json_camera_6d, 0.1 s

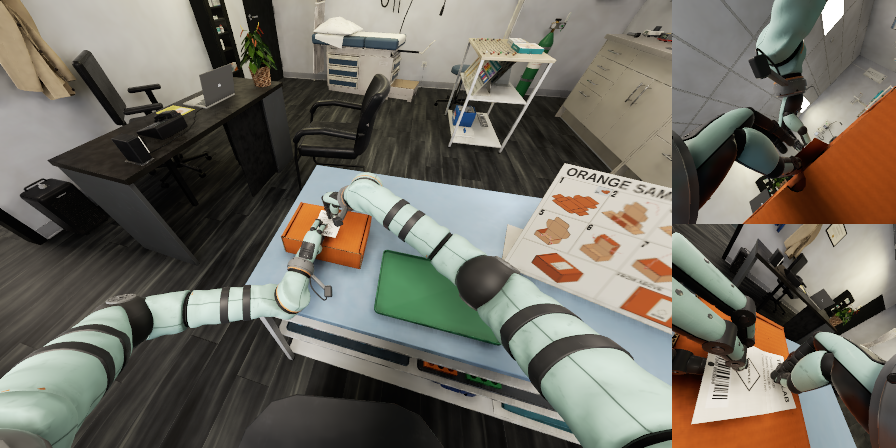R -18 -26 687, -8 59 81, -63 -65 42, 0, tips 10 38 103, 17 36 103, 4 40 104. L -37 20 624, 25 -33 91, -11 92 37, 16, tips 13 -23 105, 18 -52 106, 4 -51 105. Base. Head 4 40. Camera 577, -1 -68 -74
{"right": {"position": [-0.018, -0.026, 0.687], "rotation": [-0.771, 0.478, -0.421, -0.632, -0.654, 0.415], "gripper": 0.000, "thumb": [0.010, 0.038, 0.103], "index": [0.017, 0.036, 0.103], "middle": [0.004, 0.040, 0.104]}, "left": {"position": [-0.037, 0.020, 0.624], "rotation": [0.962, 0.195, -0.191, -0.115, 0.923, 0.366], "gripper": 0.016, "thumb": [0.013, -0.023, 0.105], "index": [0.018, -0.052, 0.106], "middle": [0.004, -0.051, 0.105]}, "base": [0.000, 0.000, 0.000], "head": [0.078, 0.691]}

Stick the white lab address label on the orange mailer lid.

{"right": {"position": [-0.017, -0.021, 0.693], "rotation": [-0.772, 0.475, -0.423, -0.631, -0.652, 0.419], "gripper": 0.000, "thumb": [0.015, 0.055, 0.096], "index": [0.016, 0.028, 0.099], "middle": [0.004, 0.035, 0.102]}, "left": {"position": [-0.037, 0.020, 0.624], "rotation": [0.962, 0.195, -0.191, -0.115, 0.924, 0.365], "gripper": 0.020, "thumb": [0.013, -0.020, 0.104], "index": [0.018, -0.054, 0.106], "middle": [0.004, -0.052, 0.105]}, "base": [0.000, 0.000, 0.000], "head": [0.077, 0.691]}
